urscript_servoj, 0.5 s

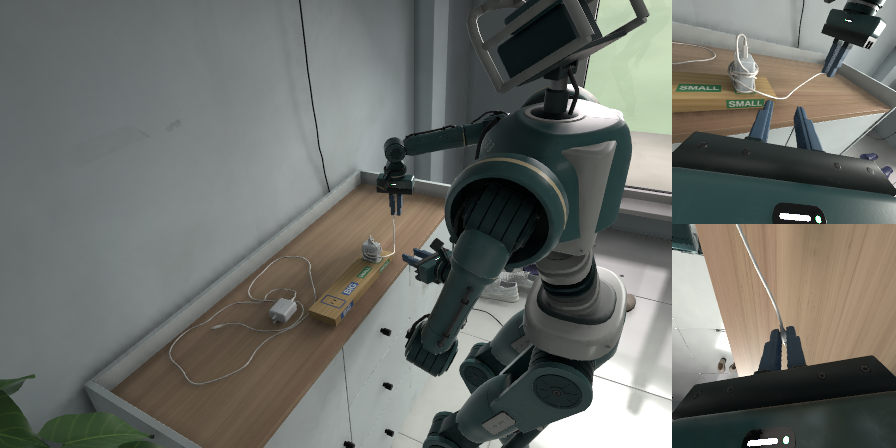R joints 58 49 -71 83 70 -82 108, 498 -313 62, 0 -1 -100, 97 25 0, 9. L joints 18 9 -88 93 -64 -61 -88, 357 -123 49, 90 -41 -17, -41 -91 3, 30. Torso joints 401. Base. Camera -104 895 809, 49 -71 -50, -84 -53 -8
servoj([1.0164, 0.8632, -1.2356, 1.4553, 1.2295, -1.4393, 1.8770]) # right
rq_move(234) # right
servoj([0.3079, 0.1584, -1.5354, 1.6206, -1.1129, -1.0688, -1.5290]) # left
rq_move(185) # left
set_torso([0.401])
set_base([0.000, 0.000, 0.0000])

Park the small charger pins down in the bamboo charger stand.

servoj([1.0992, 0.6628, -1.2498, 1.1017, 1.2272, -1.4308, 1.4677]) # right
rq_move(235) # right
